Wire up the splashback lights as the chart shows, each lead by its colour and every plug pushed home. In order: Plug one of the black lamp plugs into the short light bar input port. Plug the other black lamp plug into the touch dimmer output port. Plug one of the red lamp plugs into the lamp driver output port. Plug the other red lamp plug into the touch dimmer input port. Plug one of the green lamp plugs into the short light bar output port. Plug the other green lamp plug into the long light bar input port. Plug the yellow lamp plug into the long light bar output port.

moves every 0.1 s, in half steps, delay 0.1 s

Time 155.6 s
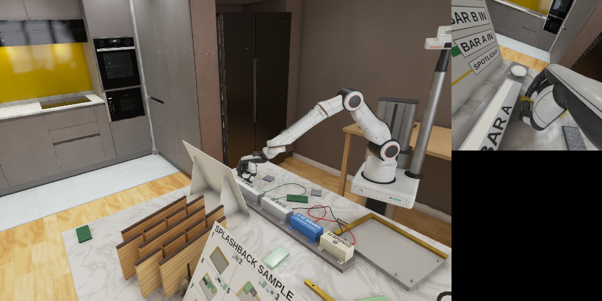C523 R515689580470594485445496583001t524550654i526580657m509564588r486562579l469560572e645579576

R496498496500502500500t502512495i502488493m500500501r500499500l500499500
R496498496500504500500t503514494i503486492
R496496494500504500500t503516493i503484491
R496496494500504500500t504518492i504482489
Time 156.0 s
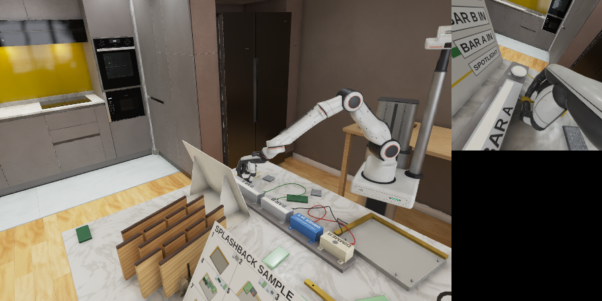C523 R515689580470594485446496584000t524550654i526580657m509564589r486561579l468559572e644580576

R496498494500504500500t505520490i505480487
R496498494500504500500t505521490i504479487l501500500
R496498494i505479487
R496498492500502500500
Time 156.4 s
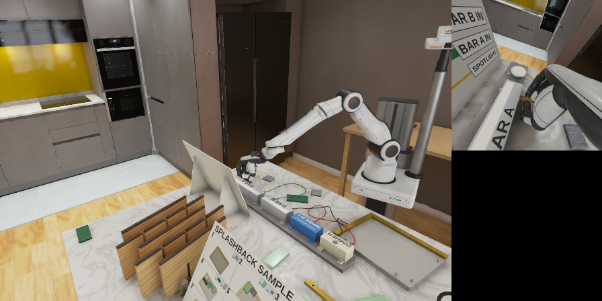C523 R514689580470594486449497586000t523550654i526580657m509564589r486561579l468559572e644580575

R494498492
hold
R494498492
hold
R492498492
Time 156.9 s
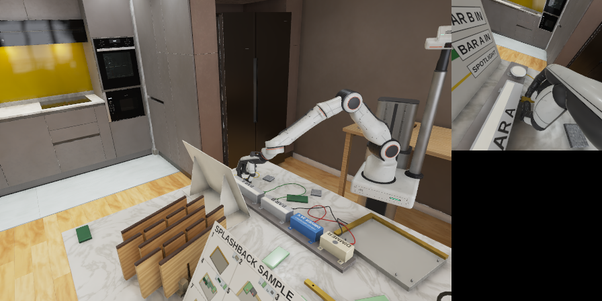C523 R514689579470594486450497587000t522551654i526580657m509564589r486561579l468559572e643581575

hold
R492496490
R490498490
R490498490t507521490
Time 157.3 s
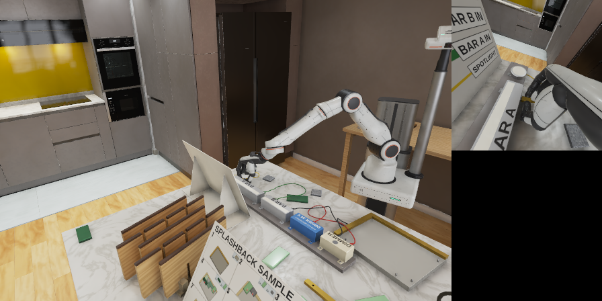C523 R514689579470594486450497587000t521551654i526580657m509564589r486561579l468559572e643581575

R490498490
R492498492
hold
hold
hold
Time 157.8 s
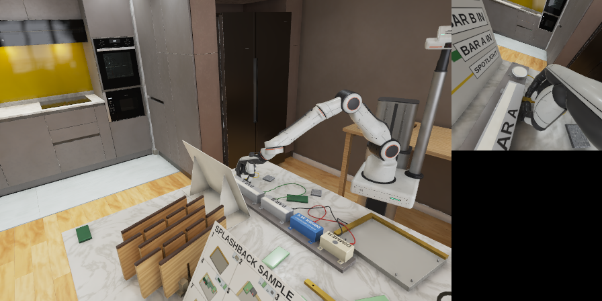C523 R513689578470594486450497587000t521551654i526580657m509564589r486561579l468559572e642581575

hold
R498498496500500500500t504511496i502489494
R502498500t499500500i500499500
R502498500t500499500i500501500
Rt500498500i500502500
R504494500t501498500i500502500
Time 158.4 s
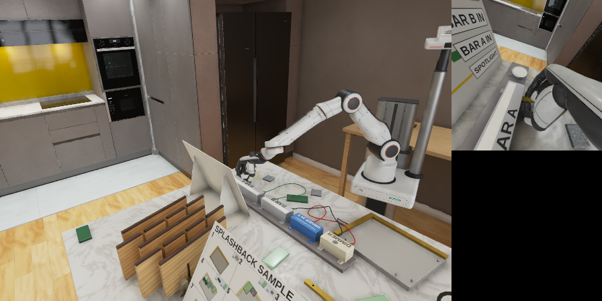C523 R513689578469594486450497587002t521549654i526581657m509564589r486561579l468559572e643581575

R506488502t501497500i500502500
R510474504t501491500i498510499m500498506r500498505l501498505
R516462508t501487501i498514499m500499508l501498504
R536442522t499484506i498517501m500500508r500496506l501497508
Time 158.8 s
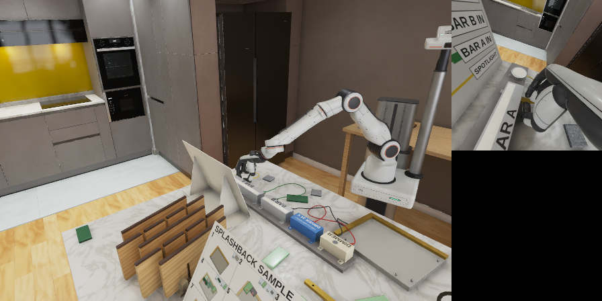C523 R514687579470594486450497587008t522545654i525585657m509563590r486560580l469559573e644580575

R556430538498500498500t500490503m500500509r500498507l501499504
R572428550m500499507r500500506
R578434556498500498500t501500498m500499506r500500506l501500502
R584438560498500498500t501500499r500500503l500500502
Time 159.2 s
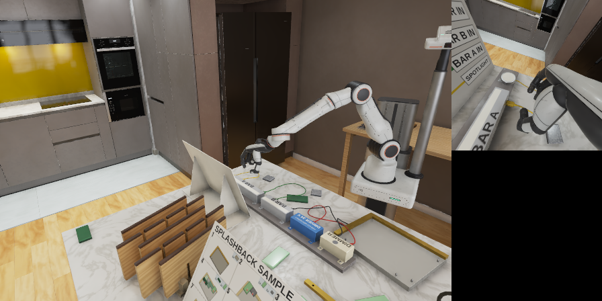C523 R524673586470594485450498587030t522531657i523602658m509562602r486557589l469556580e657570579

R582444560498500496500r500500503l500500502
R576448556498500496500l500500503
R562456546
R546468532
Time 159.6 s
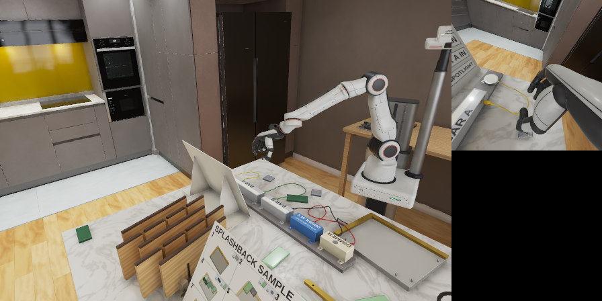C523 R541661598470594484450499587030t523531656i523602658m509562605r486557593l469556582e676562583

R528482518
R512492508
hold
hold
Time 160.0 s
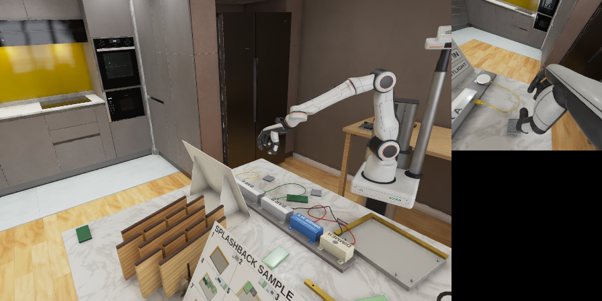C523 R548656603471594483450500587030t523531656i523602658m509562605r486557594l469556584e683560584

R502500500
hold
hold
hold
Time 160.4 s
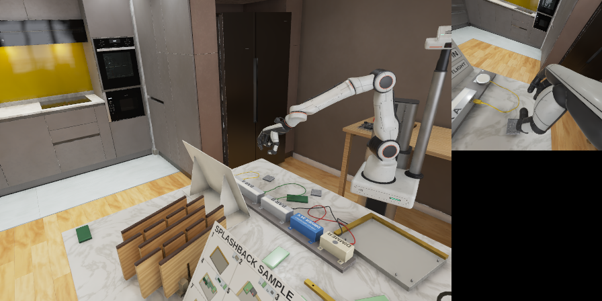C523 R548656603471594484450500587030t523531656i523602658m509562605r486557594l469556584e683560584

hold
hold
hold
hold
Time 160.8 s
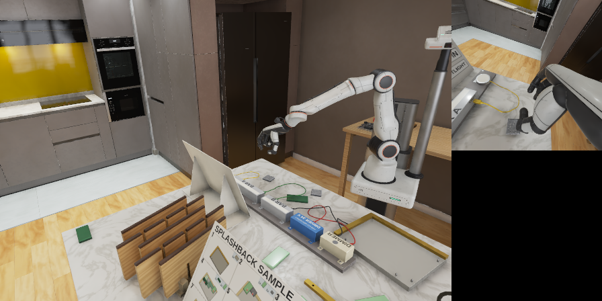C523 R548656603471594484450500587030t523531656i523602658m509562605r486557594l469556584e683560584

done
